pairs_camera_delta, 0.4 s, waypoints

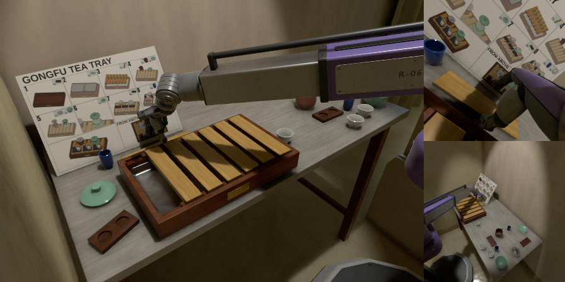R -177 -14 941, 4 82 58, -60 -44 67, 68, tips 15 6 122, 24 89 123, 7 89 123, -9 31 79, -18 32 70. Base. Camera 575, -3 -82 -58

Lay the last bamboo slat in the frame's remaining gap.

position x=+1 y=+24 z=+17 grip=+1 thumb thumb_x=+0 thumb_y=+0 thumb_z=+0 index index_x=+0 index_y=-1 index_z=+0 middle middle_x=+0 middle_y=+0 middle_z=+0 ring ring_x=+0 ring_y=+0 ring_z=-1 little little_x=+1 little_y=+1 little_z=+0
